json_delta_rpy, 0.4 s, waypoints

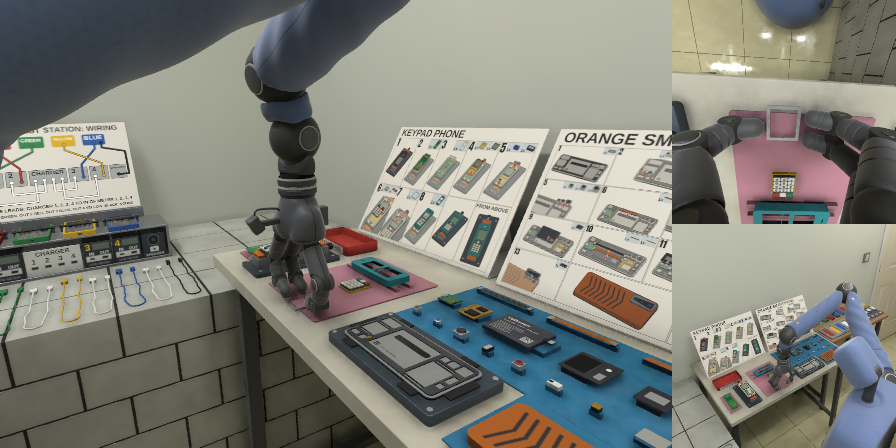R 585 -144 9, 0 2 -100, 18 98 2, 45, tips 0 -35 158, 15 33 160, -15 33 161. Base. Camera 209 -685 303, 62 74 -25, 76 -65 -3

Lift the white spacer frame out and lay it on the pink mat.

{"arm": {"position": {"x": 4.1, "y": 8.3, "z": 30.7}, "thumb": {"thumb_x": 0.0, "thumb_y": 0.1, "thumb_z": 0.0}, "index": {"index_x": 0.0, "index_y": 0.1, "index_z": -0.2}, "middle": {"middle_x": 0.0, "middle_y": 0.0, "middle_z": -1.0}}}
